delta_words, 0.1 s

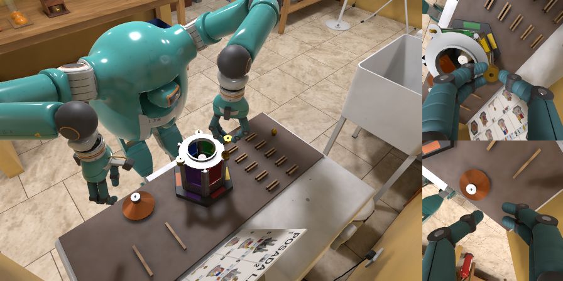R -245 576 361, 0 100 0, -9 0 -100, 27, tips 0 -22 145, 12 22 146, -12 21 146. L 50 549 514, 0 100 -1, 95 0 -30, 14, tips 0 16 145, 12 -15 146, -12 -15 146. Base. Camera 777, 0 74 67, 100 0 0

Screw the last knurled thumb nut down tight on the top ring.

R right 0 tipaway 0 open 1t500500500i500500500m500500500 L left 33 down 6 away 32 ccw 24 close 14t500489495i500508497m500510496 B500500500
